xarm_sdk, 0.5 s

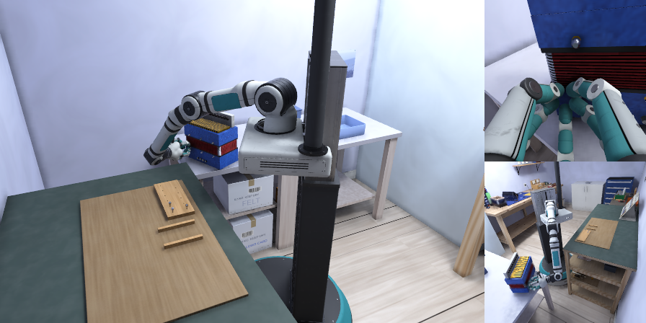R 536 -502 734, -37 -91 -21, -40 36 -85, 14, tips 0 -16 146, 15 -5 147, 7 11 145, -9 13 146, -15 -5 146. Base. Camera 38 1202 1510, 10 -89 -44, -99 -11 -1
arm.set_servo_cartesian([535.7, -501.6, 733.5, -103.9, -29.4, 164.8])
arm.set_gripper_position(77)
arm.move_thumb(0.0, -16.0, 146.5)
arm.move_index(15.5, -5.5, 146.6)
arm.move_middle(7.4, 11.3, 144.9)
arm.move_ring(-9.1, 13.3, 146.5)
arm.move_little(-15.2, -5.0, 146.3)
base.move(0.0, 0.0, 0.0)

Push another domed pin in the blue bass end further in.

arm.set_servo_cartesian([548.8, -472.0, 741.9, -104.1, -28.8, 164.9])
arm.set_gripper_position(102)
arm.move_thumb(0.0, -15.9, 146.5)
arm.move_index(15.3, -5.5, 146.6)
arm.move_middle(12.4, 15.2, 147.9)
arm.move_ring(-9.2, 13.4, 146.5)
arm.move_little(-15.1, -4.9, 146.2)
